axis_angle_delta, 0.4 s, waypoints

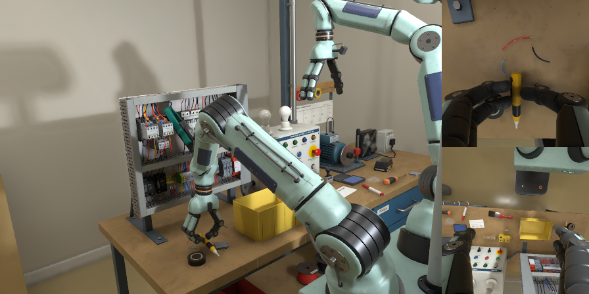R 486 -225 524, 0 0 -100, 0 100 0, 152, tips 0 -92 177, 15 90 178, -15 90 178. L 650 226 37, 0 8 -100, -4 -100 -8, 14, tips 0 19 158, 15 -17 160, -15 -16 159. Camera -334 831 669, 79 -56 -25, -59 -80 -6

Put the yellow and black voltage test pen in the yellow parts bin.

right position: 0.0 0.0 0.0; index: 0.0 0.0 0.0; middle: 0.0 0.0 0.0
left position: -0.4 -4.3 8.1; rotation: -0.06 -0.08 1.00 8.0; gripper: 0.0; thumb: 0.0 -0.5 -0.2; index: 0.0 0.4 -0.1; middle: 0.0 0.4 -0.1
